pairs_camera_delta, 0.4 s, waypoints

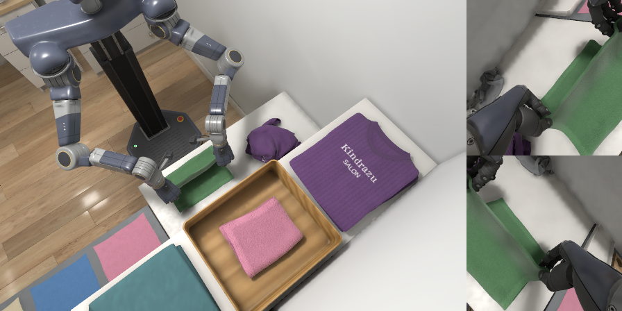R -263 150 1210, -21 19 96, 76 65 4, 0, tips 14 43 122, 22 56 125, 4 56 125, -13 51 122, -27 53 109. L -61 16 1263, -9 11 99, -33 -94 8, 0, tips 16 -35 125, 20 -50 125, 5 -49 125, -13 -47 122, -27 -49 109. Base. Camera 1286, 0 -37 -93

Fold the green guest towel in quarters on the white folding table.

R: position x=+19 y=+39 z=+27 rotation rx=+3.0 ry=-2.5 rz=+4.0 thumb thumb_x=+3 thumb_y=+16 thumb_z=-7 index index_x=-1 index_y=-11 index_z=-4 middle middle_x=+0 middle_y=-5 middle_z=-2 ring ring_x=+0 ring_y=+1 ring_z=+0 little little_x=+0 little_y=+2 little_z=+0 | L: position x=+19 y=+39 z=+28 rotation rx=+4.8 ry=-2.7 rz=-2.0 grip=+1 thumb thumb_x=+2 thumb_y=-25 thumb_z=-10 index index_x=-1 index_y=+14 index_z=-5 middle middle_x=+0 middle_y=+6 middle_z=-3 ring ring_x=+0 ring_y=+0 ring_z=+0 little little_x=+0 little_y=+0 little_z=+0 | base forward=-1 left=+0 turn_left=+0.0
